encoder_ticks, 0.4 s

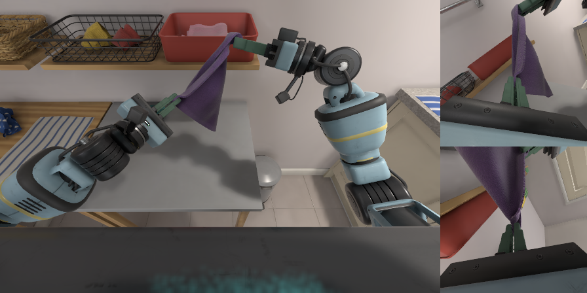R joints 60 20 -21 104 -93 49 170, 553 -45 420, 38 92 8, -88 33 34, 4. L joints 51 49 -49 135 -4 -43 13, 494 119 309, 86 -50 -2, -35 -57 -74, 3. Torso joints 485. Base. Head 0 52. Camera 131 0 580, 62 0 -79, 0 -100 0
2729,2274,1808,3226,994,2610,3988,4,2630,2610,1489,3587,2003,1561,2195,3,485,0,0,2048,2048,2640

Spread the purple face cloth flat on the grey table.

2773,2391,1682,3170,1249,2513,4005,0,2763,2676,1416,3540,2209,1628,2111,0,485,0,0,2048,2048,2639
